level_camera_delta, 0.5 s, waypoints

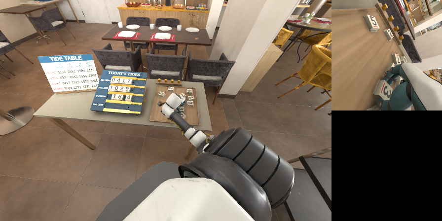R 118 652 542, 34 94 -3, 9 0 100, 38, tips 15 18 124, 24 72 126, 6 72 125, -10 40 66, -21 39 60. Base. Head -40 50. Camera 674, 1 78 62, 100 -2 0

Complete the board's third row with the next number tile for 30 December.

R499481500500500500483t501510499i499496499m500497499r500500495l502501495 B500500500 E501500
